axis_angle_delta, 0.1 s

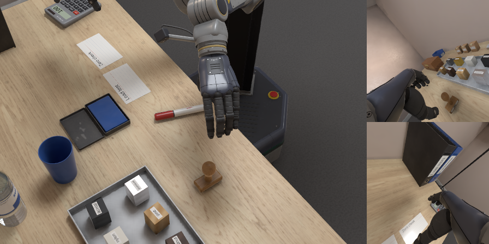R 440 -384 195, 13 7 -99, -28 -96 -10, 96, tips 15 -12 123, 21 106 124, 4 106 125, -13 107 122, -28 104 102. L 725 -6 157, 40 12 -91, -87 -26 -42, 64, tips 15 -7 125, 21 -86 126, 4 -86 125, -12 -87 122, -28 -89 109. Camera 1320 54 952, -59 -12 -80, -18 98 -1

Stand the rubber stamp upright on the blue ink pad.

right position: 0.0 0.0 0.0; rotation: -0.72 -0.69 0.11 0.1
left position: 2.1 -0.6 -2.5; rotation: 0.34 -0.88 0.33 3.0; gripper: 6.4; thumb: 0.0 0.0 0.0; index: 0.0 0.0 0.0; middle: 0.0 0.0 0.0; ring: 0.0 0.0 0.0; little: 0.0 0.0 0.0
